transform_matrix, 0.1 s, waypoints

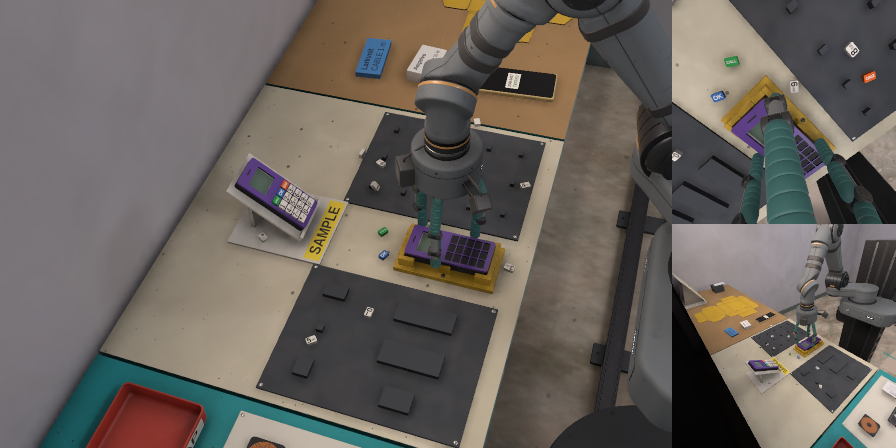R 447 -72 823, -2 1 -100, -1 -100 -1, 83. Camera 265 735 1830, 27 -59 -76, -94 -34 -7
matrix: 1.000 -0.012 -0.016 0.447 -0.012 -1.000 0.008 -0.072 -0.016 -0.007 -1.000 0.823; gripper: 0.083

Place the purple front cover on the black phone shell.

matrix: 1.000 -0.004 -0.007 0.447 -0.004 -1.000 0.006 -0.072 -0.007 -0.006 -1.000 0.810; gripper: 0.078
